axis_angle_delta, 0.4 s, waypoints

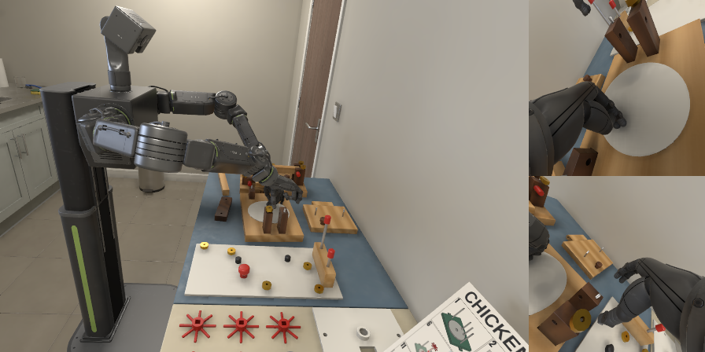R 603 -185 1010, 20 5 -98, 95 25 21, 65, tips 12 0 104, 20 78 105, 6 78 105, -9 34 55, -18 33 50. L 579 -10 895, 1 1 -100, -75 67 0, 0, tips 11 -53 90, 16 -27 99, 6 -29 96, -10 -37 99, -23 -65 92. Base. Camera 442 -1014 1469, 9 91 -41, 99 -6 10

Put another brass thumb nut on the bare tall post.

right position: -1.7 -7.0 -1.4; rotation: -0.08 0.67 -0.74 5.6; gripper: 4.7; thumb: 0.1 1.2 0.0; index: 0.0 -1.0 0.0; middle: -0.1 -0.9 0.0; ring: 0.0 0.0 0.0; little: 0.0 0.0 0.0
left position: 0.0 0.1 -1.3; rotation: -0.51 0.85 -0.12 0.3; gripper: 0.1; thumb: -0.2 2.1 1.0; index: 0.5 -1.9 0.8; middle: -0.9 -1.6 0.8; ring: -0.1 -0.5 0.3; little: 0.0 0.0 0.0
base: 0.0 0.0 0.0
